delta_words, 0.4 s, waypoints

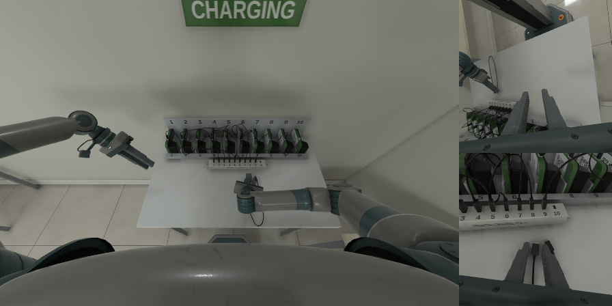R 114 787 351, 19 71 68, 96 0 -27, 27. L -352 586 331, 55 82 -15, -83 55 0, 28. Base. Head 0 56. Camera 805, 0 83 56, 100 0 0

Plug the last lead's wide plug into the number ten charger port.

R down 3 tipaway 0 close 27 L right 0 B501500500 E501497
